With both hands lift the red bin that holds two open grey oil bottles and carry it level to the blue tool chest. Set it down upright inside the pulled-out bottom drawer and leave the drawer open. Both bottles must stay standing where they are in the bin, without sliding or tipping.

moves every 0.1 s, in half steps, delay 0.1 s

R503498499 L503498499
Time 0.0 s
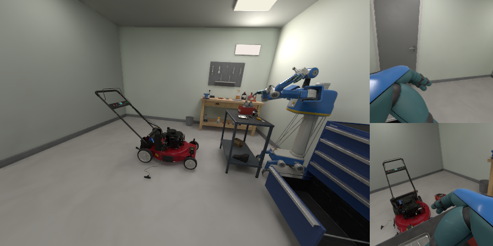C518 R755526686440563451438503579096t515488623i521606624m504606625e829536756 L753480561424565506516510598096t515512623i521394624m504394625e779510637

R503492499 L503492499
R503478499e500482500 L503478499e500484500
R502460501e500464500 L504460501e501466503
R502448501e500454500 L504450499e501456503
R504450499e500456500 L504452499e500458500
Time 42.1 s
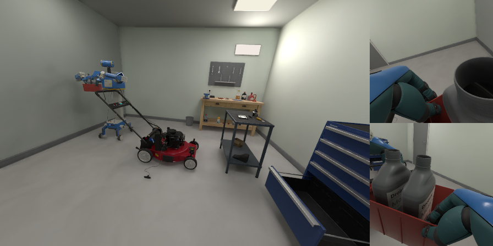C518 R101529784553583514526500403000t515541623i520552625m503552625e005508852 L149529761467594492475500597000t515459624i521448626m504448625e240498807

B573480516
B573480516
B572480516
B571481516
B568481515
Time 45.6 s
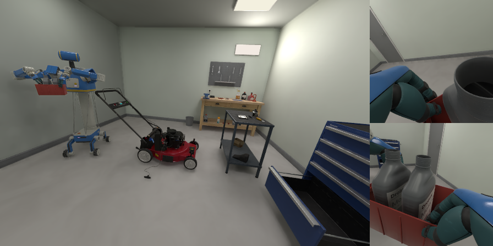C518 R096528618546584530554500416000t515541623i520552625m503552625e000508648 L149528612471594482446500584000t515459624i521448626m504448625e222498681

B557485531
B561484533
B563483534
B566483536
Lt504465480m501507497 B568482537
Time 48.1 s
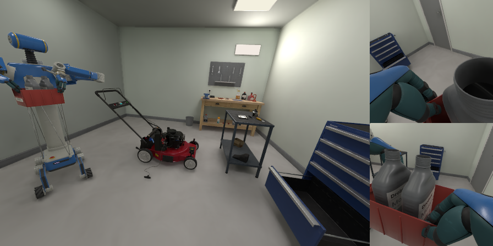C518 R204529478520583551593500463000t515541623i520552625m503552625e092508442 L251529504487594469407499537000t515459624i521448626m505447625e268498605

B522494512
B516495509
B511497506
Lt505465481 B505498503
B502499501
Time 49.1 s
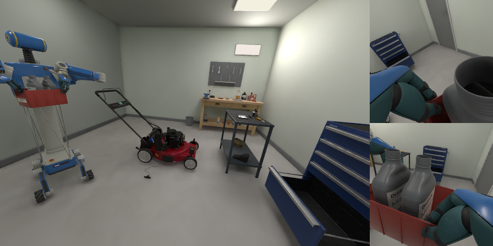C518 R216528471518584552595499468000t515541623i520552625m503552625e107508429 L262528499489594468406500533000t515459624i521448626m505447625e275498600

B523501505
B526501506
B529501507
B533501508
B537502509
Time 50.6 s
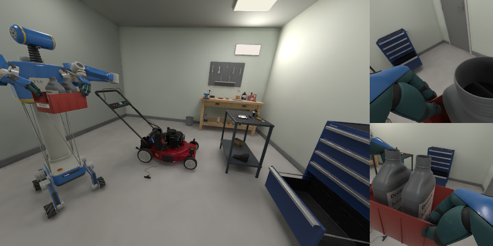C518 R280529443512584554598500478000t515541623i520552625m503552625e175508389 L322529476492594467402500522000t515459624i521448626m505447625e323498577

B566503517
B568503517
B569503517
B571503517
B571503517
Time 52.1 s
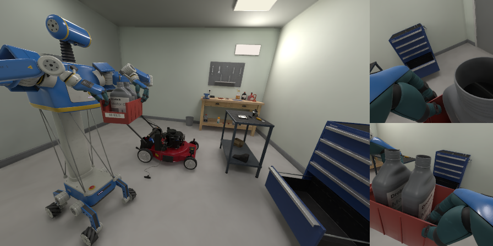C518 R405529410500583555600500499000t515541623i520552625m503552625e319508334 L439529451499594466400500501000t515459624i521448626m505447625e422498551

B575503518
B575503518
B573503518
B571504518
B570503518
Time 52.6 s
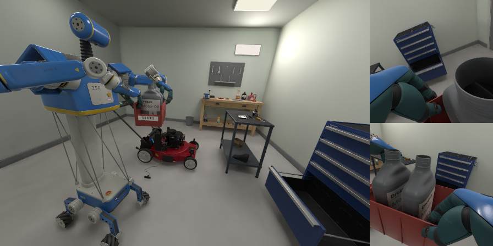C518 R444529405497583555600500506000t515541623i520552625m503552625e358508325 L476529448501594466400500495000t515459624i521448626m505447625e449498547

B568503517
B566503516
B565503516
B563503516
B561503515
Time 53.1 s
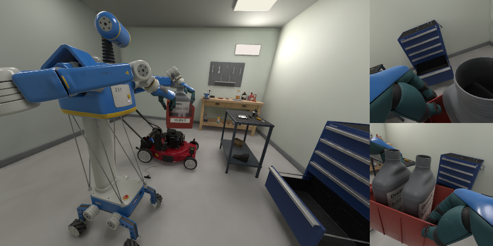C518 R488529403493584555599500513000t515541623i520552625m503552625e411508317 L516529449504594466401500488000t515459624i521448626m505447625e485498545

B560503515
Lt506465481i497529483m500508496 B557502514
B554502513
B551502513
B549502512
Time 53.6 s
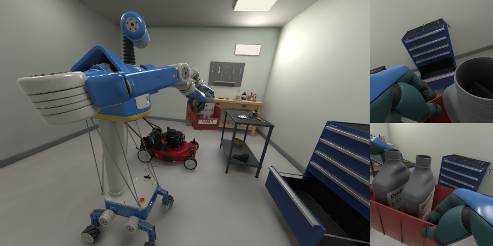C518 R518529404490584554598500517000t515541623i520552625m503552625e441508314 L544529450505594466401500483000t515459624i521448626m505447625e506498545

B545502511
B542502511
B539501510
B536501509
B533501508
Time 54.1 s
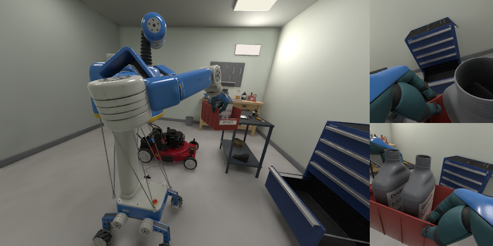C518 R546529405488584554598500522000t515541623i520552625m503552625e476508312 L570529453507594467402500478000t515459624i521448626m505447625e528498546

B529501507
B526501506
B522501506
B519501505
B515501504
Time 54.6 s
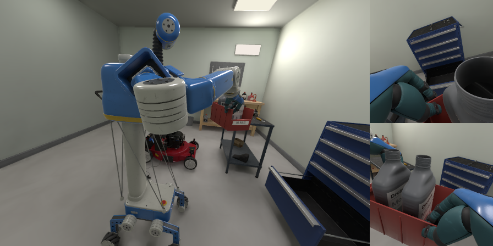C518 R561529407487583553597500524000t515541623i520552625m503552625e492508312 L584529455508594467403500476000t515459624i521448626m505447625e540498547

B511500503
B507500502
B504500501
hold
hold
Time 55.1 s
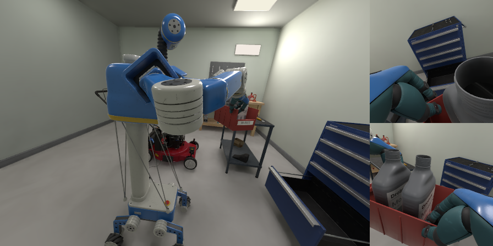C518 R566529407486584553597500525000t515541624i520552625m503552625e497508312 L588529456508594467403500475000t515459624i521448626m505447625e543498547

hold
hold
hold
hold
B503501500
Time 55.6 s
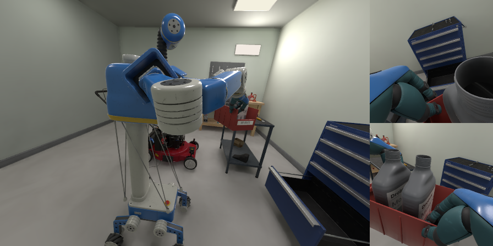C518 R566529407486584553597500525000t515541623i520552625m503552625e497508312 L588529456508594467403500475000t515459624i521448626m505447625e542498547

B509502500
B515504499
B520506499
B525507499
B530508499
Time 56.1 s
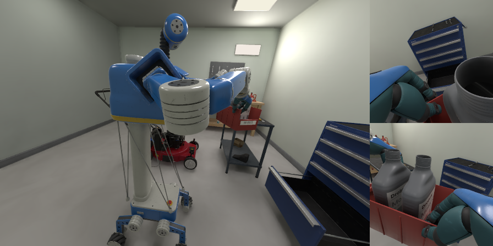C518 R571528408487583553597499525000t515541624i520552625m503552625e502508313 L593528456508594467403500475000t515459624i521448626m505448625e549498548

B536510499
B541511498
B545512498
B548513498
B553515498
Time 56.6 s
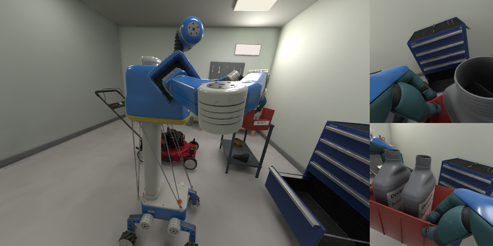C518 R591528411487584553597500524000t515541624i520552625m503552625e522508315 L614528459508594467403500476000t515459624i521448626m505448625e570498551

B558516498
B560517498
B562517498
B565518497
B569518497
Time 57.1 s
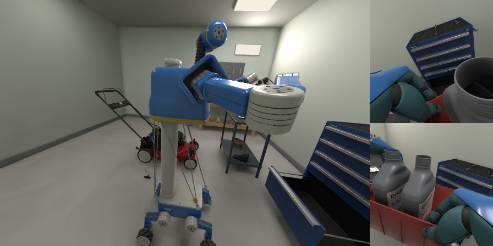C518 R627529415487584553597500524000t515541624i520552625m503552625e561508321 L650529464508594467403500477000t515459624i521448626m505448625e610498556

B569519497
B570519497
B571520497
B571520498
B571520498
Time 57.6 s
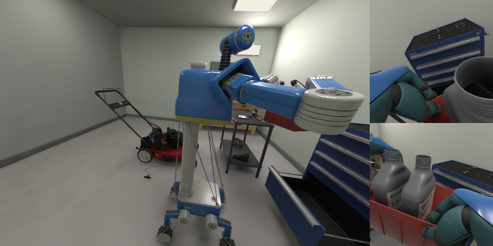C518 R662529419488583554597500523000t515541624i520552625m503552625e591508325 L686529467507594467402500478000t515459624i521448626m505448625e643498559

B571519497
B570519497
B567518497
B565518497
B564517498
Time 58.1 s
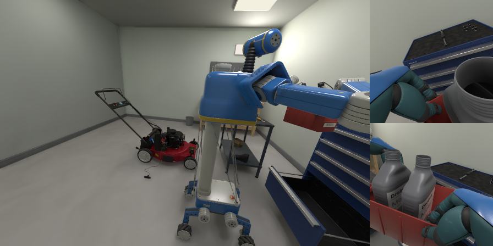C518 R701529424488584554598500522000t515541623i520552625m503552625e628508330 L725529471507594467402499479000t515459624i521448626m505447625e683498564

B562517498
B558516498
B554515498
B550514498
B545512498
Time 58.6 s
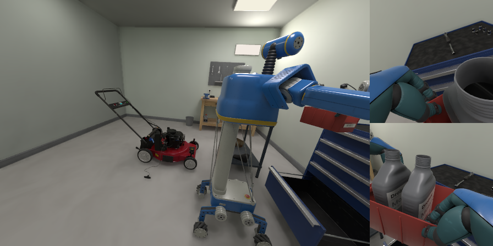C518 R738529427489584554598500521000t515541623i520552625m503552625e666508335 L762529475506594467402499480000t515459624i521448626m505447625e723498568

B541511498
B536510499
B531509499
B527507499
B521506499
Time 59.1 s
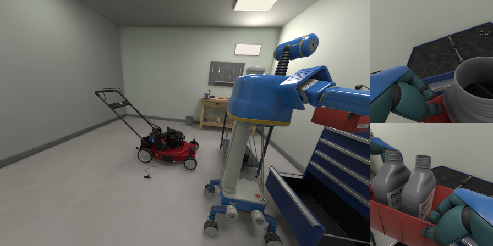C518 R756529429489584554598500520000t515541623i520552625m503552625e682508336 L781529476506594467402500480000t515459624i521448626m505448625e740498569

B515504499
B509503499
B504501500
hold
hold
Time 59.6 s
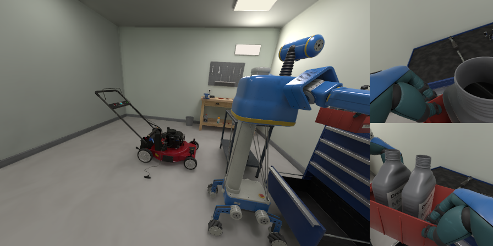C518 R764529429489584554598500520000t515541624i520552625m503552625e690508337 L789529477506594467402499480000t515459624i521448626m505447625e748498570

hold
hold
hold
hold
Ri499477487m502486492
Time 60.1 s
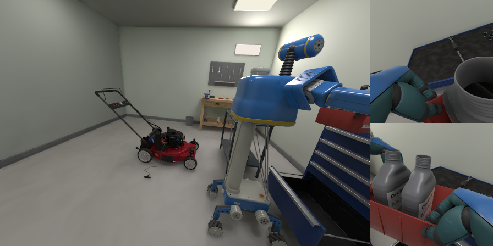C518 R764529429489584554598500520000t515541624i520552625m503552625e690508337 L788529476506594467402500480000t515459624i521448626m505448625e748498570

hold
hold
Rt508536479i499478488m501487493
R496492501 L495492503
R496498501m499489494e504506501 L495496503e501506498
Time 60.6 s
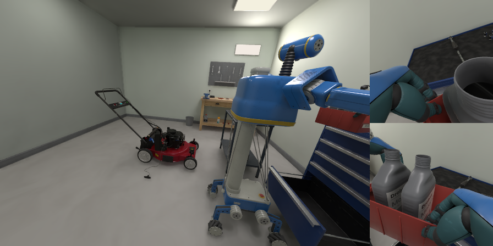C518 R763529429489584554598500520000t515541624i520552625m506552625e690508337 L788529477506594467402500480000t515459624i521448626m505447625e748498570

R494506500m496492496e504516501 L493504502e501514498
R494514500e502524501 L493512502e501522498
R494520500m499488494e504530501 L495520503e500528500
R496528501e504538501 L495526503e500536500
R496536501e504544501 L493536502e500542500
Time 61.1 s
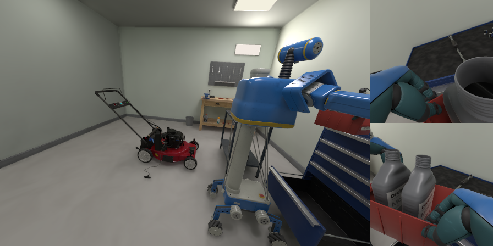C518 R763533429489584554598500520000t515541623i520552625m505553625e690512337 L788533477506594467402500480000t515459624i521448626m505448625e748502570

R496542501e502546501 L495540503e500544500
R494546500e500550500 L495546503e500548500
R494544500e502550501 L493542502e500548500
R496538501e504546501 L495536503e500546500
R496534501e504544501 L495532503e501544498
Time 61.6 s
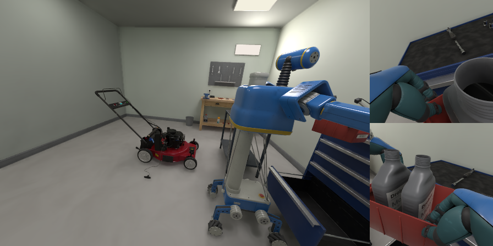C518 R763547429489584554598500520000t515541623i520552625m506553626e689525337 L788547477506594467402500480000t515459624i521448626m505448625e748515570

R496532501e504542501 L495532503e501542498
R494534500e502544501 L493534502e500542500
R494536500e502544501 L493534502e500542500
R496534501t509535479m499488493e504544501 L495530503e500542500
R496534501e504544501 L495532503e500542500
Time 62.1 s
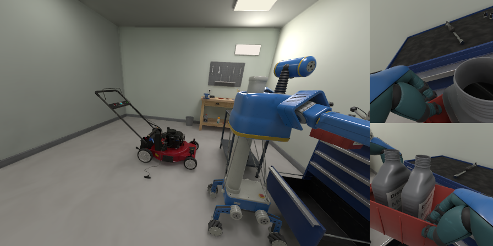C518 R763560429489584554598500520000t515541623i520552625m506553626e689539337 L788560477506594467402500480000t515459624i521448626m505448625e748529570

R496532501e504542501 L495532503e501542498
R494532500e502542501 L495532503e501540498
R494530500m501487493e502540501 L495528503e500538500
R496530501e502538501 L495528503e503538499
R496530499e502538501 L495528503e500536500
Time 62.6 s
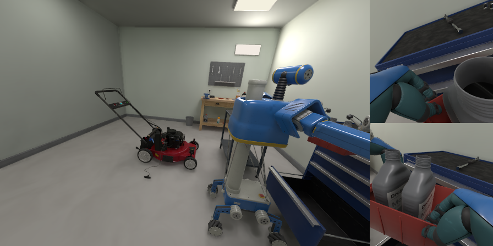C518 R763570429489584554598500520000t515541623i520552625m504553625e689548337 L788570477506594467402500480000t515459624i521448626m505448625e748538570

R496528499e502536501 L495526503e500534500
R496526501e502536501 L495524503e503534499
R496524501e504534501 L495522503e501532498
R496526501e502534501 L493526502e503534499
R496524501e502532501 L495522503e503532499
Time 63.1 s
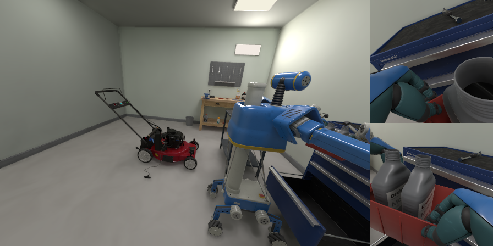C518 R763579429489584554598500520000t515541623i520552625m506553625e689558337 L788579477506594467402500480000t515459624i521448626m505448625e748548570

R496526501e502532501 L496524501e503532499
R496522501e502532501 L496520501e503530499
R496522499e502532501 L493522502e500528500
R496524501e502532501 L493522502e503530499
R496524501e502532501 L495522503e503532499
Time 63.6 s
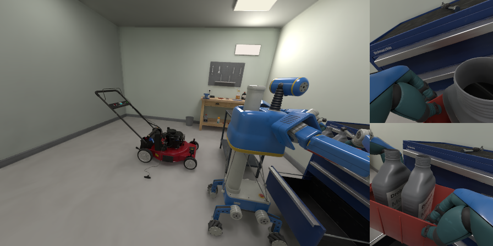C518 R763588429489584554598500520000t515541623i520552625m506553625e689566337 L788588477506594467402500480000t515459624i521448626m505448625e748557570

R496522501e502532501 L496522501e503532499
R496520501t510536479m499488493e502532501 L496520501e503528499
R496522501e502532501 L495522503e503530499
R496522501e504532501 L495520503e500530500
R496526499e502534501 L495524503e500532500
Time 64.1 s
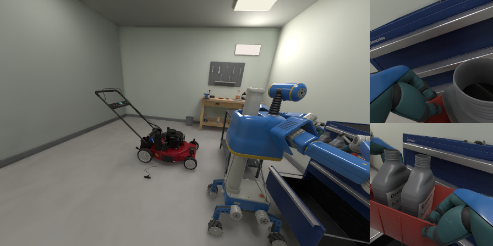C518 R763596429489584554598500520000t516541624i520552625m507553625e689575337 L788597477506594467402500480000t515459624i521448626m505447625e748565570

R496526499e502534501 L496524501e501532498
R496526501e504534501 L496524501e501532498
R496522501e504534501 L496520501e501532498
R497516501e506530502 L495514503e503528499
R497506501e506520500 L495506503e501518498
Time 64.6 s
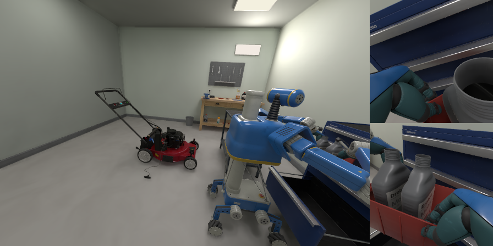C518 R763605429489584554598500520000t516541624i521552625m508553625e689584337 L788605477506594467402500480000t515459624i521448626m505447625e748574570

Re506514502
hold
hold
hold
hold
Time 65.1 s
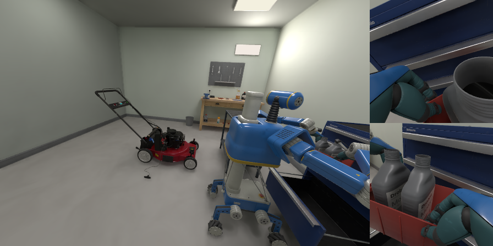C518 R763607429489584554598500520000t516541624i521552625m508553625e690587337 L788607477506594467402500480000t515459624i521448626m505448625e748576570

R497498501 L497496503
R499504504 L499502504
R502516507 L501514509
R505528510 L505526512
R508544515 L507542517
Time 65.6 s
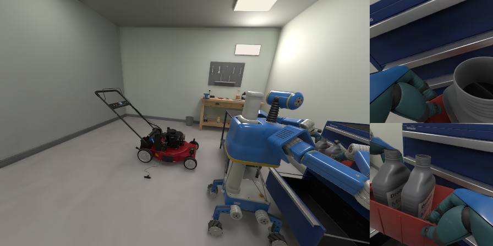C518 R764611430489584554598500520000t516541624i521552625m508553625e691590338 L789611478506594467402500480000t515459624i521448626m505448625e747579571

R508554520501500498500 L510550520501502498500
R512564523t510536479m497487493 L512560523
R512568521 L512564523
R511572518501502498500 L510570520
R506576514m503489494 L508574515501500498500
